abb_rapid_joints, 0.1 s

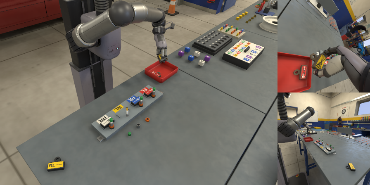R joints 128 -9 81 103 102 99 -39, 334 143 990, 0 -1 -100, 80 -59 0, 52, tips 13 9 104, 20 73 106, 5 73 105, -8 36 47. Torso joints 715. Base. Camera 830 -577 1524, -49 55 -68, 72 69 4
MoveAbsJ [128.3,-9.1,81.3,103.1,102.2,98.7,-38.5], vmax, fine, tool0;
g_MoveTo 51.6;
Set_thumb [12.8,8.7,104.3];
Set_index [19.8,72.9,105.7];
Set_middle [5.0,72.8,105.0];
Set_ring [-8.2,35.7,46.5];
Set_torso [714.6];
Set_base [0.0,0.0,0.0];

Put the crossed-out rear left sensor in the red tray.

MoveAbsJ [126.0,-17.3,83.1,99.1,94.2,92.9,-48.3], vmax, fine, tool0;
g_MoveTo 36.8;
Set_thumb [13.6,20.3,103.4];
Set_index [19.5,67.4,105.8];
Set_middle [4.9,66.5,104.1];
Set_ring [-8.2,35.7,46.4];
Set_base [0.0,0.1,0.0];
